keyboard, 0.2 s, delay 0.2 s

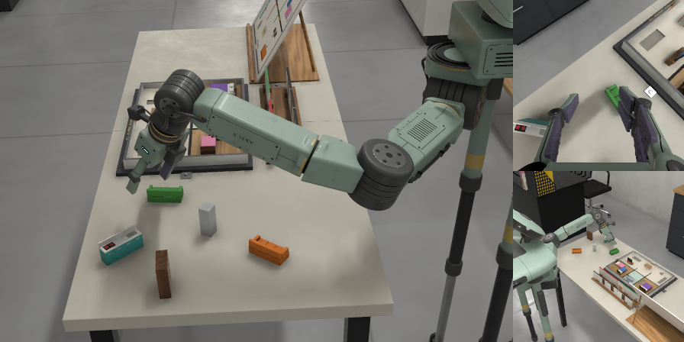R -239 753 1099, -37 88 30, 62 -1 78, 65. Camera 838, -2 56 83, 100 3 0

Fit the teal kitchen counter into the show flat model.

> a13 f2 s47 i2 e3 j1
